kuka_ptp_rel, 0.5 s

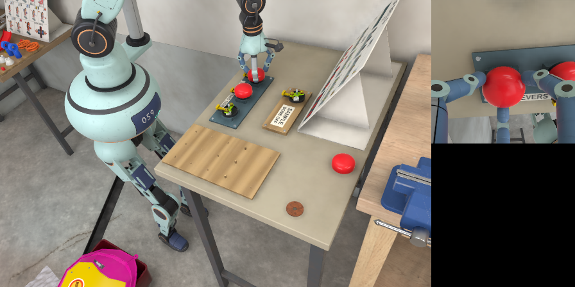R joints -34 29 113 -8 32 168, 359 257 42, 0 -1 -100, -60 -80 0, 53, tips 0 -33 146, 30 17 147, -31 18 147. Torso joints 287. Base. Camera 820 -603 744, -44 54 -72, 86 49 -16

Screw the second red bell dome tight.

PTP_REL {A1 0.13, A2 -0.04, A3 0.01, A4 0.32, A5 -0.08, A6 -43.43}
GRIP(62.4)
SET_thumb({thumb_x 0.0, thumb_y -6.8, thumb_z 0.6})
SET_index({index_x 5.5, index_y 2.9, index_z 0.7})
SET_middle({middle_x -5.3, middle_y 2.5, middle_z 0.7})
